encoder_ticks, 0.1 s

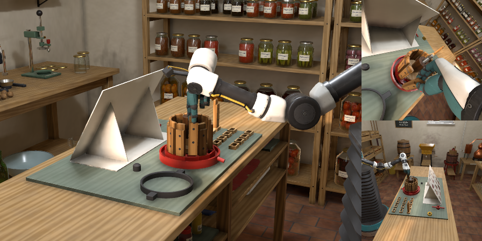R joints 50 -9 63 -45 -104 71, 595 -255 187, 0 -1 -100, 18 -98 1, 5, tips 15 36 124, 24 56 126, 7 56 126, -10 42 56, -22 42 51. Torso joints 415. Base. Camera 473 1258 639, 10 -95 -29, -99 -11 0
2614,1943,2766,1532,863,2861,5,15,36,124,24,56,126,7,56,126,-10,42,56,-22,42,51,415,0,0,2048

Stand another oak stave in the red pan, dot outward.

2615,1946,2766,1535,864,2860,0,16,45,122,23,50,124,6,51,124,-10,42,56,-21,41,52,415,0,0,2048
